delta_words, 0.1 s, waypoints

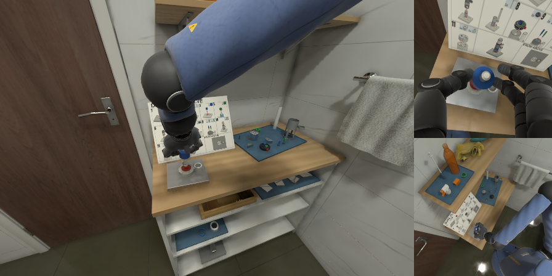R -94 321 450, -12 77 63, 89 -19 41, 38, tips 0 -28 176, 15 37 178, -15 27 179. Base. Head 16 31. Camera 461, 0 51 86, 100 0 0

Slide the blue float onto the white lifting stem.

R down 6 close 15t500511496i500500500m500483494 B500500500
